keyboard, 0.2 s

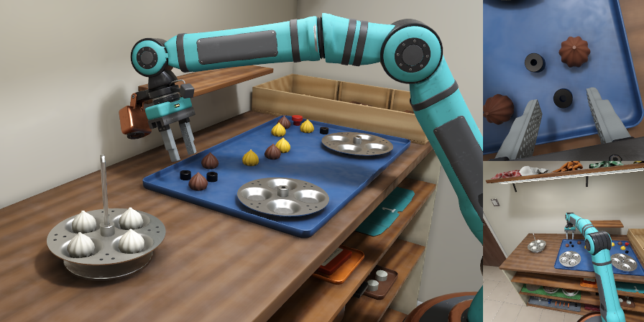R -121 423 1161, 31 93 -19, -54 0 -84, 50. Camera 492, 1 35 94, 100 -3 0

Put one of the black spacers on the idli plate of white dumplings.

> f1 w1
